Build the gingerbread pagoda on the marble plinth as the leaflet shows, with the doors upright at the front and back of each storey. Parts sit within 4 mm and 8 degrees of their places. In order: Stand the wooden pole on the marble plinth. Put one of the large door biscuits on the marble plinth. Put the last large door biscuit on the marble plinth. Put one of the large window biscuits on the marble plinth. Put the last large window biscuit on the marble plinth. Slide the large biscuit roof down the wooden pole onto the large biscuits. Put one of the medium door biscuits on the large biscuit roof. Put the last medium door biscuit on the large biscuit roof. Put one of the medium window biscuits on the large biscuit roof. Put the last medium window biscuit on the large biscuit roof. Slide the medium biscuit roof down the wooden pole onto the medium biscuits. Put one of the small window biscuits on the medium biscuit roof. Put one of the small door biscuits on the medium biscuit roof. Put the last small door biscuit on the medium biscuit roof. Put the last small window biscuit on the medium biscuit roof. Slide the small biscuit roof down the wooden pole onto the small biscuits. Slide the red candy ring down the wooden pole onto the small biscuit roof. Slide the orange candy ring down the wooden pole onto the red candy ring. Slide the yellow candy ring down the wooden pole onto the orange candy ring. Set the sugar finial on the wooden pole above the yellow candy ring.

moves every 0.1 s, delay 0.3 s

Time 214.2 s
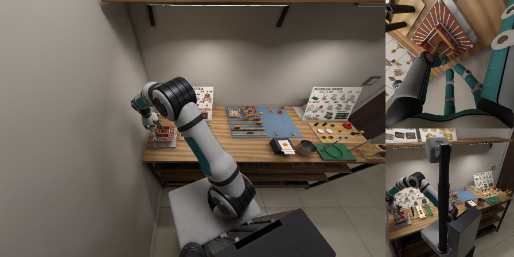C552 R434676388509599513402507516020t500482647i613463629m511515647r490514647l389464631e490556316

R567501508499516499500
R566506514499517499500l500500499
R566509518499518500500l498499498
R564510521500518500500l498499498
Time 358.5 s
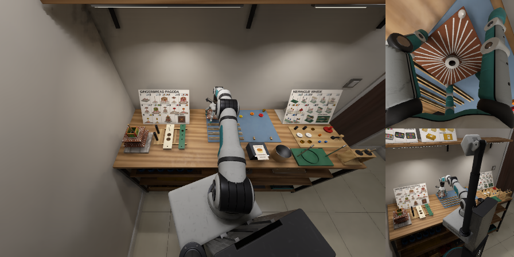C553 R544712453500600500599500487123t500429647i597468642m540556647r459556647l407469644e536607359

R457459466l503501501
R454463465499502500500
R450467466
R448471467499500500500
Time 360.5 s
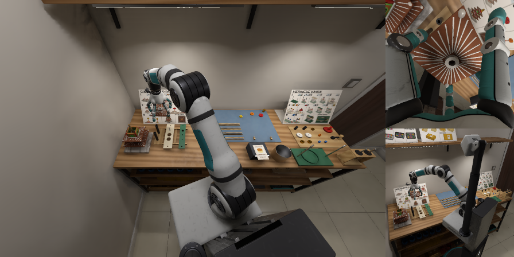C552 R437657408500600500600500498123t500428647i597468642m541555647r459555647l411471645e491564328

R478494497
R492496498
Rr502489500
hold
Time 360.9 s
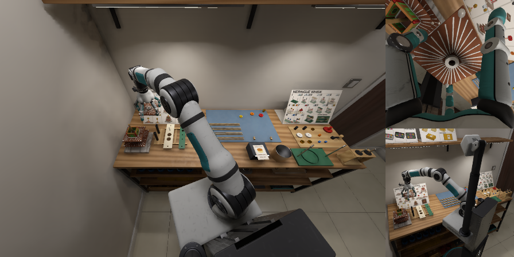C552 R422653407500600500600500500123t500428647i597468642m541555647r459555647l411471645e485569329

R502499499
R501499499500499500500
R498500497
R489503490
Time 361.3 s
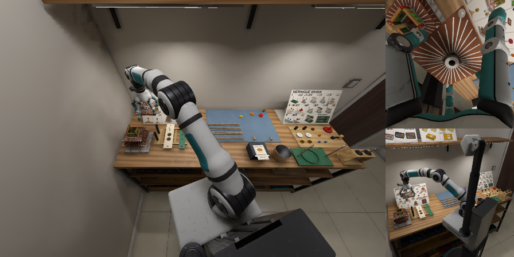C552 R420652406499600500600501500123t500428647i597468642m541555647r459555647l411471645e484570329

R478506483
R470509477501500500500
R468510475
R467511474
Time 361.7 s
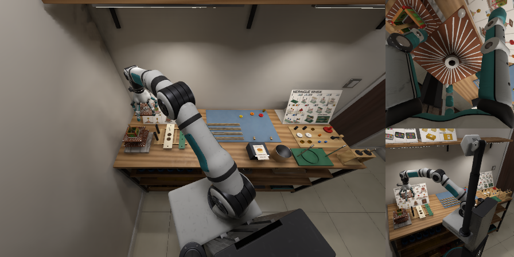C552 R416654404500600500600500501123t500428647i597468642m541555647r459555647l411471645e481571327

R467510475
R467510475
R470510477
R480511483
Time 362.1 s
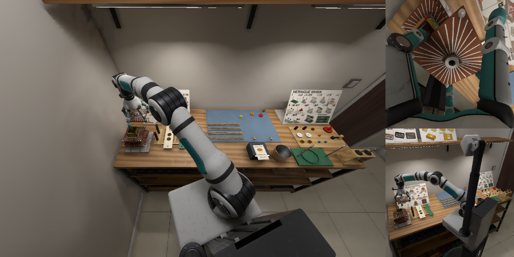C552 R402659394500600501600500501123t500428647i597468642m541555647r459555647l411471645e474575324

R489510490
R497508495
R500505498
R502502499
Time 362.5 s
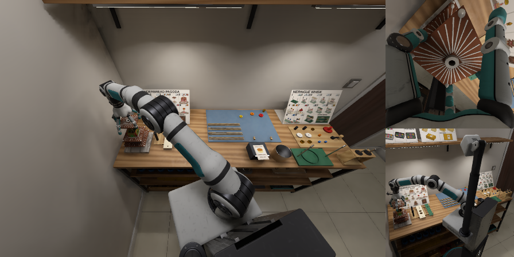C552 R392663386500600500600500500123t500428647i597468642m541555647r459555647l411471645e470580322

hold
hold
hold
Rm497487500r502488500
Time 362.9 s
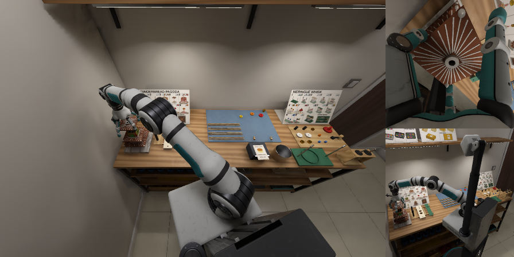C552 R390666385500600500600500501123t500428647i597468642m541555647r459555647l411471645e469581322

hold
R503498500
R504498500
hold
R502499499
hold
R501502499
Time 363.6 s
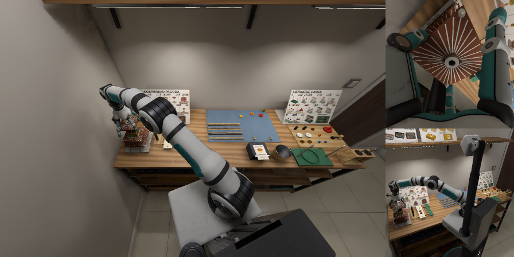C552 R391666385500600500600500500123t500428647i597468642m541555647r459555647l411471645e469580322

R501513499
R501524498
R502526498
R503519499
R504510499
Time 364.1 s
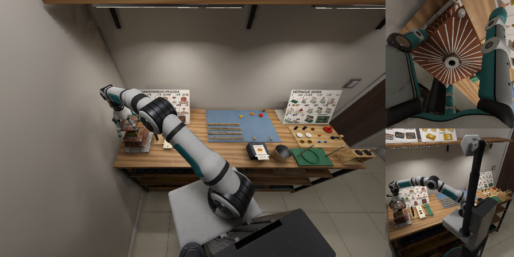C552 R390670385500600500600500501123t500428647i597468642m541555647r459555647l411471645e468583323

R504504499
R503502498
R502502498
R501501499
